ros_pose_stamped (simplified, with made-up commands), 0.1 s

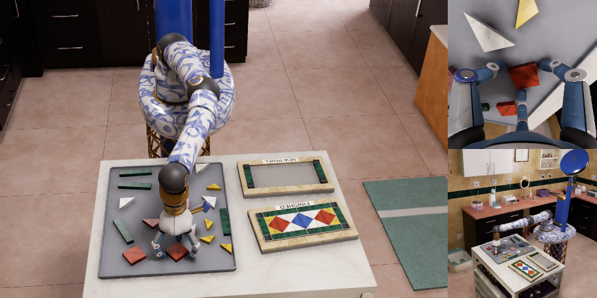R 696 -3 840, 0 0 -100, 100 -10 0, 68, tips 0 -42 147, 36 21 147, -36 21 147. Base. Camera 1767 33 2001, -79 6 -61, 7 100 1
pose: {position: {x: 0.6963, y: -0.0034, z: 0.8402}, orientation: {x: 0.740, y: 0.673, z: 0.000, w: 0.001}}
gripper: {position: 0.0680}
thumb: {thumb_x: 0.0000, thumb_y: -0.0420, thumb_z: 0.1467}
index: {index_x: 0.0362, index_y: 0.0210, index_z: 0.1467}
middle: {middle_x: -0.0365, middle_y: 0.0212, middle_z: 0.1469}
base: {forward: 0.0000, left: 0.0000, turn_left: 0.000}

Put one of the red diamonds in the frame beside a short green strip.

pose: {position: {x: 0.6964, y: -0.0033, z: 0.8400}, orientation: {x: 0.740, y: 0.673, z: 0.001, w: 0.001}}
gripper: {position: 0.0613}
thumb: {thumb_x: 0.0000, thumb_y: -0.0360, thumb_z: 0.1467}
index: {index_x: 0.0312, index_y: 0.0180, index_z: 0.1467}
middle: {middle_x: -0.0315, middle_y: 0.0182, middle_z: 0.1469}
base: {forward: 0.0000, left: 0.0001, turn_left: 0.000}
